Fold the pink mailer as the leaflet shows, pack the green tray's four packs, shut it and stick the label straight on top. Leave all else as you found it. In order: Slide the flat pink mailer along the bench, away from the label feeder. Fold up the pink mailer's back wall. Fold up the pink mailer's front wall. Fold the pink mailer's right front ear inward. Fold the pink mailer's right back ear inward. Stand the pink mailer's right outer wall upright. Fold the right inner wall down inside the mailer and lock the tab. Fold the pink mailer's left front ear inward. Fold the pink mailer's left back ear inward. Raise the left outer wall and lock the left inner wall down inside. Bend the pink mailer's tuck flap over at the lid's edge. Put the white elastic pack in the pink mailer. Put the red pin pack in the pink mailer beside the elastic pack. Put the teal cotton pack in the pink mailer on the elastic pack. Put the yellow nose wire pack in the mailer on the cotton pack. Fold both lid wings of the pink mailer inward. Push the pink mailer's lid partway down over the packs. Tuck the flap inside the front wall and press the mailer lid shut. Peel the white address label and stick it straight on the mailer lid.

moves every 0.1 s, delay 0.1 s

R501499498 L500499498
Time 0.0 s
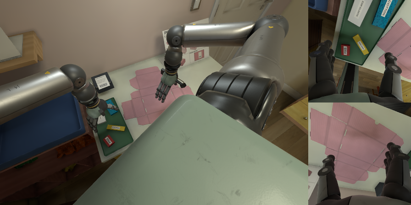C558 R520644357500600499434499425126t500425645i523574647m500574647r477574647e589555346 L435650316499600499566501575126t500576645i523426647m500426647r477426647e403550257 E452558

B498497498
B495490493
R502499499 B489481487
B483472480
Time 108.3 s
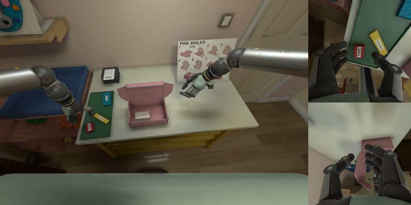C555 R543642366446584508498509400026t500477645i523521647m500521647r477521647e617545299 L398658330500600499593500538061t500540645i523461647m500462646r477462647e366549276 E500555

L506511487501499500500t500499500i500501500
L511522477t500495499i500503500m500502500r500503500
L510526478500499500500t500499500i500501500m500500501r500501500
L507524486t500496500i500502500m500502500r500502500e502517502
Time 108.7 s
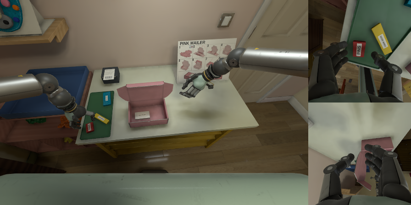C555 R543642366446584508498509400026t500477645i523521647m500521647r477521647e617545299 L402666324500600500592500539058t500538645i523463647m500462647r477463647e365552275 E500555

L504524493t500501500i500501500m500501500r500501500e501519501
L501522497r500501500e503515504
L500513499t500501500r500499500e503505505
Lr500499500e502502503
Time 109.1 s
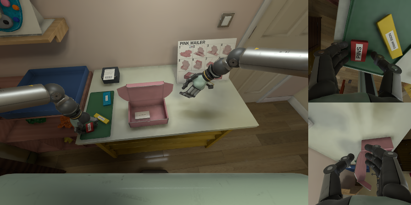C555 R543642366446584508498509400026t500477645i523521647m500521647r477521647e617545299 L403675322500600500592500539057t500538645i523465646m500463647r477464647e366558276 E500555

hold
Lt500498500i500502500m500502500r500502500
Lt500495500i500505500m500505500r500506500
L501499499t500492500m500508500r500509500
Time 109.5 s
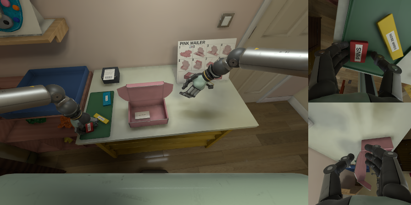C555 R543642366446584508498509400026t500477645i523521647m500521647r477521647e617545299 L402675322500600500592500539054t500537645i523466647m500465647r477465647e366558276 E500555

Lt500495500i500505500m500505500r500505500
Lt500495500i500505500m500505500r500505500
Lt500495500i500505500m500505500r500504500
Lt500499500i500501500m500501500r500501500
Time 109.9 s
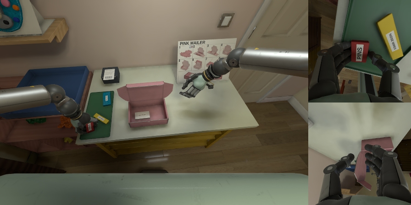C555 R543642366446584508498509400026t500477645i523521647m500521647r477521647e617545299 L403675322500600500592500539041t500531645i523472647m500471647r477472647e366558276 E500555

Lt500495499i500502499m500502499r500503499
Lt500492498i500503499m500503499r500504499
Lt500491498i500504499m500504499r500505499
Li500505499m500504499r500505499
Lm500505499
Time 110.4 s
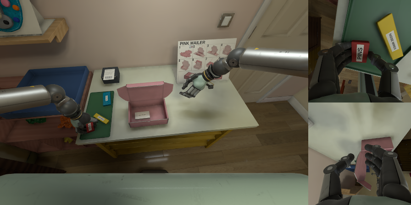C555 R543642366446584508498509400026t500477645i523521647m500521647r477521647e617545299 L403675322500600500592500539037t500528644i523473646m500473646r477474646e366558276 E500555

Lr500505499
Lt500492498
hold
L500495499
L500477499
L501456500500499500500
L504448500500496500500
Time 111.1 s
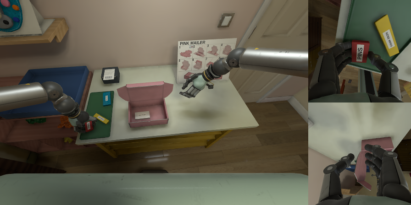C555 R543642366446584508498508400026t500477645i523521647m500521647r477521647e617545299 L403666322500600500592500540037t500528644i523473646m500473646r477474646e364555272 E500555

L508450501500493500500
L513465503500489499500
Re498500502 L518480506501484499500e506491511
L522490506501480499500
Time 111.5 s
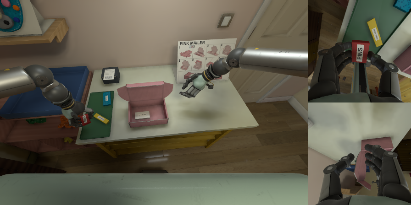C555 R543642366446584508498509400026t500477645i523521647m500521647r477521647e617545300 L408650324501600501584499555037t500528644i523473646m500473646r477474646e363550272 E500555

L524495507501478499500
L528499507501475499500
L532499509501471499500
L534499510501469499500
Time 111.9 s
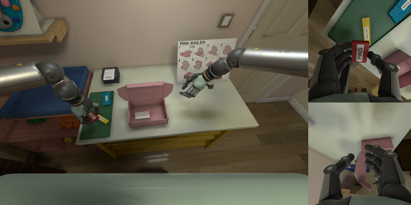C555 R543642366446584508498509400026t500477645i523521647m500521647r477521647e617545299 L420649328501600503557497582037t500528644i523473646m500473646r477474646e368550280 E500555

L535499510502469499500
L536500509502469499500
Re497501502 L538499510502470498500e526501530
L544500511502471498500
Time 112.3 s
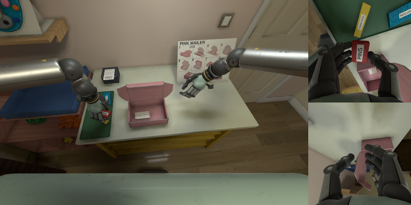C555 R543642366446584508498509400026t500477645i523521647m500521647r477521647e617545299 L435649333500600506515494599037t500528644i523473646m500473646r477474646e377551292 E500555

L551500511502475499500
Re498500502 L554501509501484499500e546499536
L554502507500492500500e549493534
L552502506500496500500e550497529
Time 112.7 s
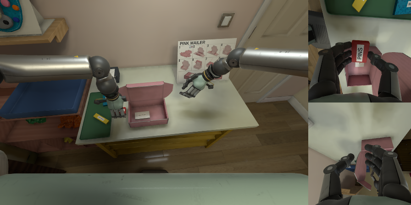C555 R543642366446584508498509400026t500477645i523521647m500521647r477521647e617545299 L458650337499600508489492599037t500528644i523473646m500473646r477474646e396550308 E500555

L551502505e546504524
L551502505e547504520
L551502506
L552502505
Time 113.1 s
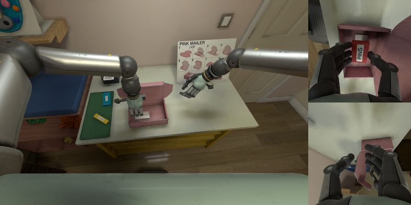C555 R543642365446584508498509400026t500477645i523521647m500521647r477521647e617545299 L478651340499600508487492599037t500528644i523473646m500473646r477474646e411551315 E500555

L550503506
L545512507
L536521509
L520535508
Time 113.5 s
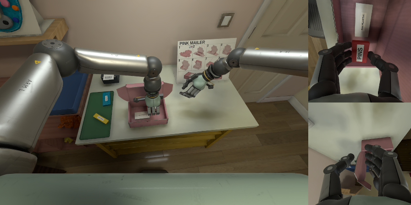C555 R543642365446584508498509400026t500477645i523521647m500521647r477521647e616545299 L500657345499600508487492599037t500528644i523473646m500473646r477474646e437557320 E500555

L505544507t500494499i500503500m500503500r500504500
L498540504t500498500i500501500m500501500r500501500
L497529501t500501500i500499500m500499500r500499500
L498514499
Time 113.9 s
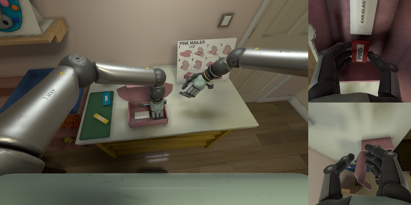C555 R543642365446584508498509400026t500477645i523521647m500521647r477521647e617545299 L502674347499600508487492599039t500529645i523473646m500473646r477473647e442567319 E500555

Lt500501500i500499500m500499500r500499500
L499499499i500499500m500499500r500499500
Lt500503500i500497500m500497500r500497500
Lt500506500i500494500m500494500r500494500
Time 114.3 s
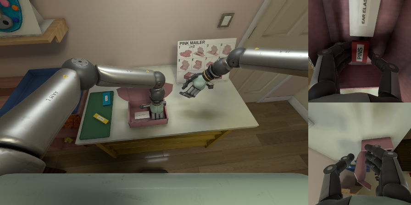C555 R543642365446583508498509400026t500477645i523521647m500521647r477521647e616545299 L502675347499600508487492599042t500530645i523471646m500471646r477471647e442568319 E500555

Lt500506500i500495500
L498499499t500504500r500496500
hold
L498499499
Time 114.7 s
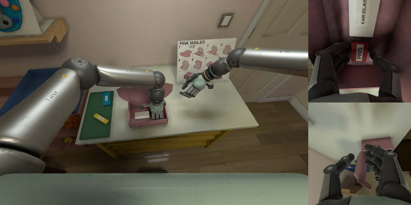C555 R543642365446584508498509400026t500477645i523521647m500521647r477521647e616545299 L502675347499600508487492599052t500535645i523466646m500466646r477466647e442568319 E500555

hold
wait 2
L499476499
L498454497t500502500i500498500m500498500r500498500e492471504
L494447492
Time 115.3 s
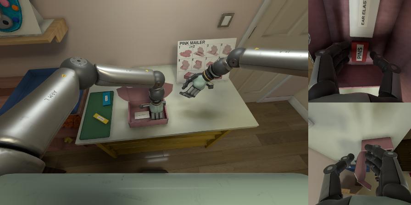C555 R543642365446584508498508400026t500477645i523521647m500521647r477521647e616545299 L502668347499600508487492599052t500536645i523466646m500466646r477466647e439561320 E500555

L487454486
L469471487
L452487490
L444496492
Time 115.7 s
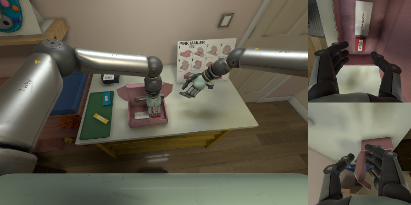C555 R543642366445583508498509400026t500477645i523521647m500521647r477521647e616545299 L492652342499600509487491599055t500537645i523465646m500465646r477464647e424553319 E500555

L443498493t500501500i500499500m500499500r500499500
Re498500502 L443498492e451493483
L444497492
L446497492
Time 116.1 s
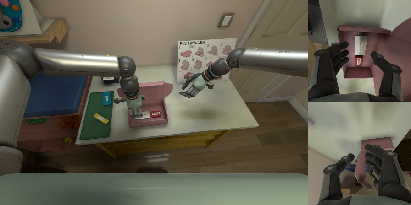C555 R543642365446584508498509400026t500477645i523521647m500521647r477521647e617544299 L468651339499600508487492599056t500538645i523464646m500464646r477464647e402551311 E500555

L444497495500502501500t500502500i500498500m500498500r500499500
L447497503500508501500
L455498511499514500500r500498500
L466499517499517501500
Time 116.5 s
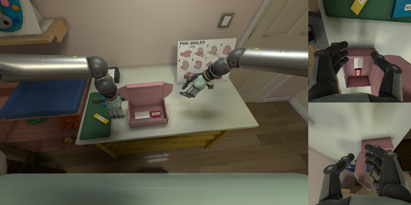C555 R543642366446584508498509400026t500477645i523521647m500521647r477521647e617545299 L445650339500600508495492600058t500539645i523463646m500463646r477463647e385549300 E500555

L475499521499519501500t500502500i500498500m500498500r500498500e497494497
L480499526499523501500e504493503
L480499532499527501500
L480499534499529501500t500502500i500498500r500498500
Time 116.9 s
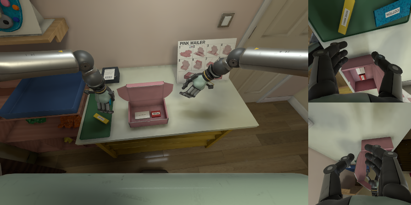C555 R543642366446584508498509400026t500477645i523521647m500521647r477521647e617544299 L435650348501600506522494597061t500540645i523462646m500461646r477462647e384547299 E500555

L479501535499530501500m500499500
L478503537500532502500t500502500m500498500r500498500
L478505537500532502500
L479508536499532501500t500502500i500498500m500498500r500498500
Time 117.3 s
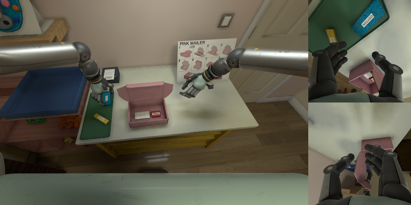C555 R543642365446584508498509400026t500477645i523521647m500521647r477521647e617545299 L424652366501600503568497574064t500542645i523460646m500460646r477460646e393546305 E500555

L479511535499531501500
L479513535500530501500t500502500i500498500m500498500r500498500e539520521
Re499504501 L480513532500528501500e544528520
L486510521500519501500
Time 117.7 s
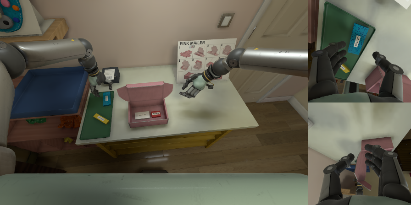C555 R543643365446584508498509400026t500477645i523521647m500521647r477521647e617545299 L415658381501600500593499536067t500543645i523458646m500458646r477458646e409554314 E500555

L495502508501508501500
hold
hold
L499499498
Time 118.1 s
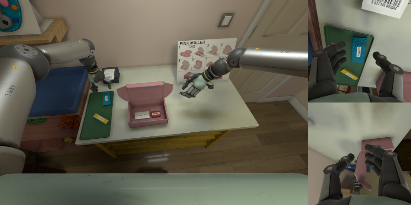C555 R543642365446584508498509400026t500477645i523521647m500521647r477521647e617545298 L412658385501600500597500524068t500544645i523458646m500458646r477458646e412555315 E500555

hold
L500503495t500499500i500501500m500501500r500501500
L502512485t500495500i500502500m500502500r500502500
L504520477t500498500
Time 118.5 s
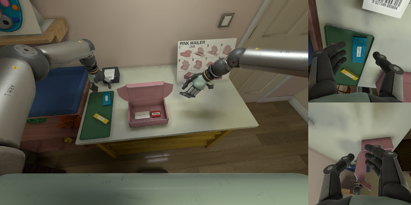C555 R543642365446584508498508400026t500477645i523521647m500521647r477521647e617545298 L412660384500600500597500525068t500543645i523458646m500458646r477458646e409555314 E500555

L504523479t500497500
L502525485t500500501r500501500
L502526492r500501500
L501521497
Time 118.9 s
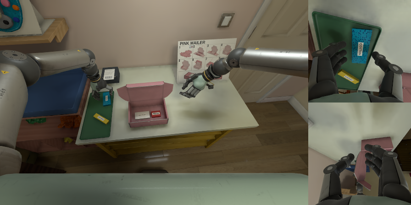C555 R543642365446584508498509400026t500477645i523521647m500521647r477521647e617545299 L414671377500600500597500525064t500541645i523460646m500459646r477459647e406560312 E500555

L500511498
Lt500499499
Lt500496499i500504500m500504500r500504500
Lt500495500i500508500m500508500r500508500
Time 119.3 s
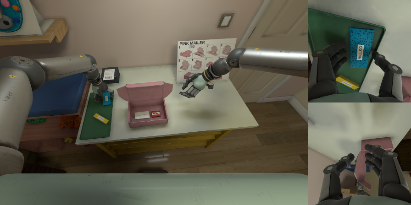C555 R543642366446584508498509400026t500477645i523521647m500521647r477521647e617545299 L414674377501600501597499525064t500541645i523460646m500460646r477460647e406562313 E500555

Li500505500m500505500r500505500
Lt500495500i500505500m500505500r500505500
Lt500495500i500505500m500504500r500505500
L498503497m500504500r500504500
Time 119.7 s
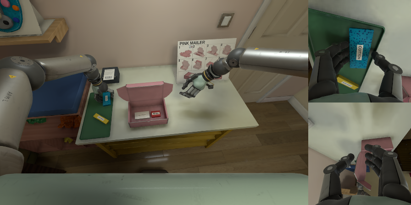C555 R543642366446584508498509400026t500477645i523521647m500521647r477521647e617545299 L414674377502600501597498525056t500539645i523466646m500466646r477466647e406562312 E500555

hold
Lt500495500
hold
hold
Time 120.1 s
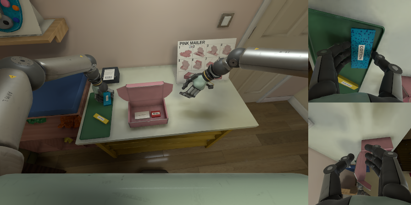C555 R543642366446584508498509400026t500477645i523521647m500521647r477521647e617545299 L415674377502600501597498525052t500539645i523470646m500469646r477470647e406562312 E500555

hold
Lt500497500i500501500m500501500r500502500
Lt500493500i500503500m500503500r500503500
Lt500490499i500504499m500504499r500505499
Li500504499
Lt500489499m500503500r500504499
L497503497i500503500m500503500
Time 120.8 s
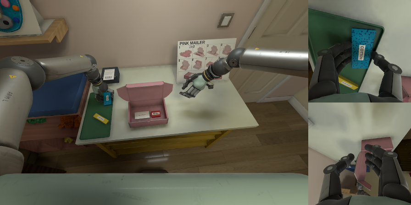C555 R543642366446584508498509400026t500477645i523521647m500521647r477521647e617545299 L415674377502600501597498525047t500537644i523472646m500472646r477472646e406562312 E500555

hold
Li500504500
Lr500504500
L497502497
L497487497
L497465497
L501448497500498501500
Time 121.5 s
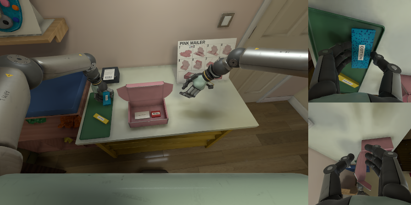C555 R543642365446584508498508400026t500477645i523521647m500521647r477521647e617545299 L414670377501600500597499525046t500536645i523472647m500472646r477472647e405561312 E500555

L504446492500495501500
L507460487500490500500t500492499
L510476483500484500500t500493499
L512489480500480499500r500504499
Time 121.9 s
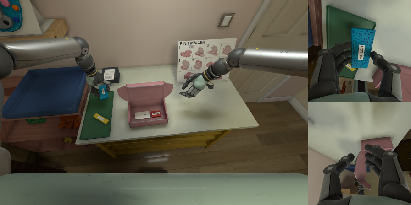C555 R543642365446584508498509400026t500477645i523521647m500521647r477521647e617545299 L417650372500600501592500539047t500536645i523472647m500472646r477472647e395546307 E500555

L514495478500478499500
L517498473500475499500
L520499469500471499500
L520499467500469499500
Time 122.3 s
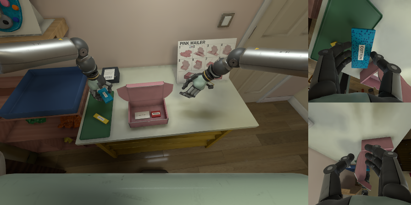C555 R543642365446584508498508400026t500477645i523521647m500521647r477521647e617545299 L425649361501600502570498571047t500536645i523472647m500472646r477472647e388547302 E500555

L520499468501469499500
L520500468501469499500
L521499469501469499500e495504496
L524499468500468499500e500503500
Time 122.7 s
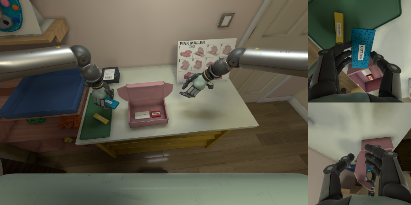C555 R543642366446584508498509400026t500477645i523521647m500521647r477521647e617545299 L434649348500600505531496595047t500536645i523472647m500472646r477472647e384550298 E500555

L528500469500469499500
L538502475500473499500
Re498500502 L547502484500480499500e530499523
L553503493500488499500e540494528
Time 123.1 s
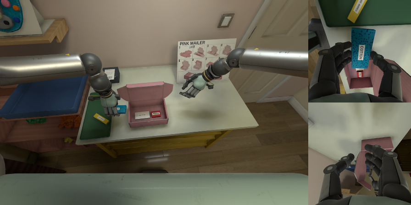C555 R543642366446584508498509400026t500477645i523521647m500521647r477521647e617545299 L450650338500600505492495600047t500536645i523472647m500472646r477472647e390551304 E500555

L554502501500495500500e545499528
L552502505e546504525
L552503506e548507522
L551505506e549506518
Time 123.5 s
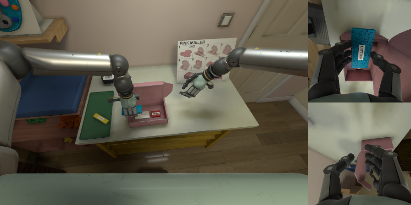C555 R543642366446583508498509400026t500477645i523521647m500521647r477521647e617545299 L473651340499600505487495599047t500536645i523472647m500472646r477472647e410552314 E500555

L549509506
L535521509
L517538511t500494499i500503499
L502541508t500497500i500501500m500501500r500502500
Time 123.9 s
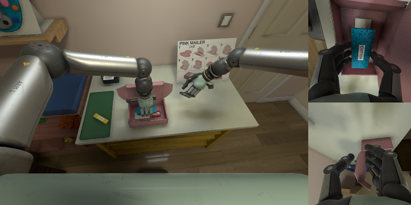C555 R543642365446583508498509400026t500477645i523521647m500521647r477521647e616545299 L488661344499600505488495599047t500536645i523472647m500472646r477472647e426559319 E500555

L498532503t500501500i500499500m500499500r500499500
L497518500
L499507498i500499500m500499500r500499500
Lt500501500i500499500m500499500r500499500
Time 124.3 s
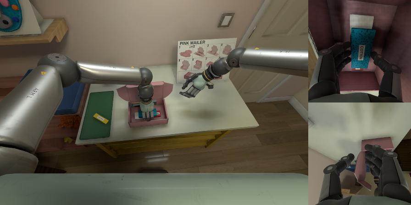C555 R543642365446584508498509400026t500477645i523521647m500521647r477521647e617545299 L489671345499600505488495599049t500538645i523471647m500471646r477471647e428564318 E500555

Lt500502500i500498500m500498500r500498500
Lt500506500i500494500m500493500r500493500
Lt500507500i500491500m500491500r500490500
Li500492500r500492500
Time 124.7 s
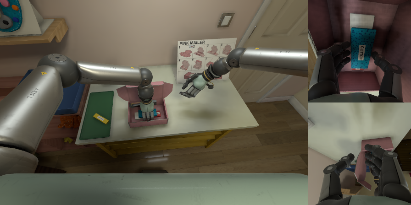C555 R543642365446584508498509400026t500477645i523521647m500521647r477521647e617545299 L489671345499600505488495599059t500542645i523466647m500465646r477465647e428564318 E500555

Lt500501500
Lt500498500
Lt500497500
L499493499i500499500m500499500
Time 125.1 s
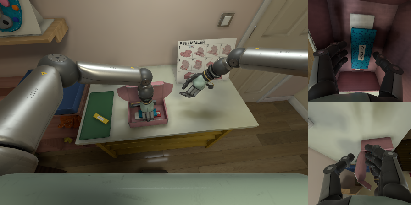C555 R543642365446584508498509400026t500477645i523521647m500521647r477521647e617545299 L489671345499600505488495599064t500543645i523461647m500462646r477461647e428564318 E500555

L499473497
L496457494t500501500i500498500m500498500r500498500
L486456490t500501500
L474467487
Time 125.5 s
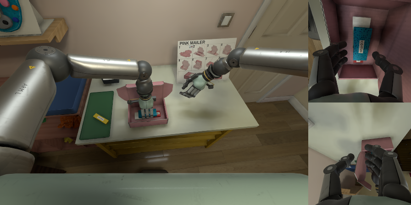C555 R543642365446583508498509400026t500477645i523521647m500521647r477521647e616545299 L486656343499600506488494599064t500542645i523460647m500460646r477460647e422556318 E500555

L460482489e463486491
L450493491i500499500m500499500e456490487
L446497492
L446497492
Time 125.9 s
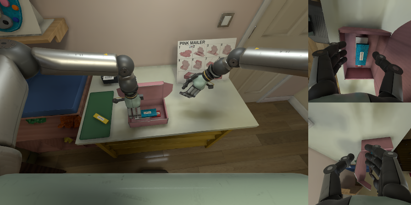C555 R543642366446584508498509400026t500477645i523521647m500521647r477521647e617545299 L466651339500600506488494599065t500542645i523459647m500460646r477459647e403551312 E500555

L446497492500501500500
L445497494500503500500t500499500i500501500
L444497497499508501500m500501500r500501500
L445498500499513501500t500498500i500502500m500503500r500502500e469494473
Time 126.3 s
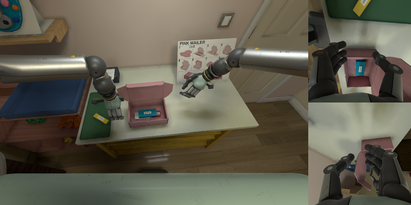C555 R543642366446584508498509400026t500477645i523521647m500521647r477521647e617545299 L443650336500600505494495600065t500542645i523459647m500459646r477459647e384550299 E500555

L450500504499517501500t500498500i500501500m500501500r500501500e476495477
L456503506498520501500t500499500e483498483
L457508507498522501500t500497500i500503500m500503500r500503500e488500487
L456513508498523500500t500495500i500505500m500505500r500505500e489503488
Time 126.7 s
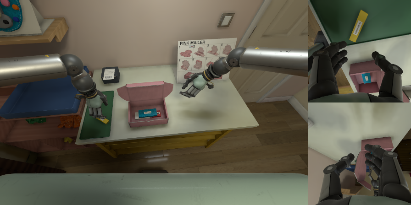C555 R543642366446584508498509400026t500477645i523521647m500521647r477521647e617545299 L422652339500600502523498597062t500541645i523461647m500461646r477461647e375549290 E500555

L456517507499523500500i500505500r500505500e493504491
L461516506499520501500t500495500i500505500m500505500r500505500
L479508503500511501500t500498500i500501500m500501500r500501500
L495502500r500501500
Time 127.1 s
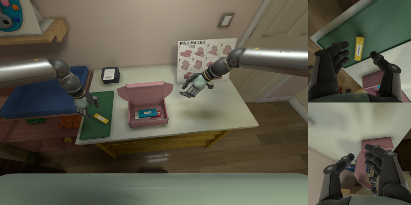C555 R543641366446584508498509400026t500477645i523521647m500521647r477521647e617545299 L407658341501600500548500588052t500536645i523466647m500466646r477466647e373550287 E500555

Lt500499500i500501500m500500501r500501500
Lt500496499i500503499m500502500r500503499
Lt500498500i500502500r500502500
Lt500497500r500502500
